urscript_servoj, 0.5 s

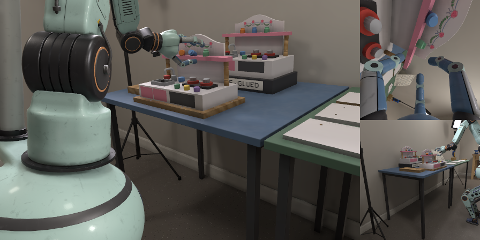R joints -41 18 125 -119 68 156, 506 200 977, 95 -23 -22, 19 -14 97, 52, tips 0 -45 147, 24 14 147, -25 15 147. Torso joints 155. Base. Camera -242 -501 1060, 64 70 -32, 72 -69 -7
servoj([-0.7216, 0.3180, 2.1814, -2.0717, 1.1935, 2.7280])
rq_move(161)
set_thumb([0.000, -0.045, 0.147])
set_index([0.024, 0.014, 0.147])
set_middle([-0.025, 0.015, 0.147])
set_torso([0.155])
set_base([0.000, 0.000, 0.0000])

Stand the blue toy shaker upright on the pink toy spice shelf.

servoj([-0.7156, 0.3918, 2.1540, -2.3544, 1.1004, 2.7311])
rq_move(160)
set_middle([-0.025, 0.014, 0.147])
